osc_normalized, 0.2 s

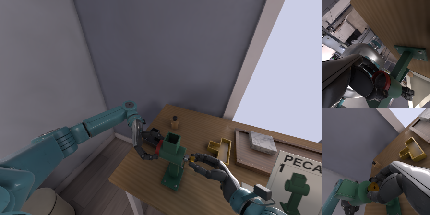R 431 47 151, -3 100 0, 94 3 -34, 23, tips 15 27 124, 21 65 125, 4 64 125. L 428 182 148, 3 -100 0, 94 3 34, 54, tips 15 -12 125, 21 -81 126, 4 -81 126. Base. Head 27 36. Camera 169 40 543, 73 37 -58, 45 -89 0

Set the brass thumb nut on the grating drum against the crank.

[0.000, 0.027, -0.002, 0.000, 0.000, 0.000, 0.84, 0.000, 0.000, 0.000, 0.000, 0.000, 0.000, 0.000, 0.000, 0.000, -0.001, -0.009, -0.001, 0.000, 0.000, 0.000, 0.22, 0.007, -0.093, -0.031, -0.001, 0.063, -0.019, 0.006, 0.035, -0.012, 0.000, 0.000, 0.000, 0.000, 0.000]
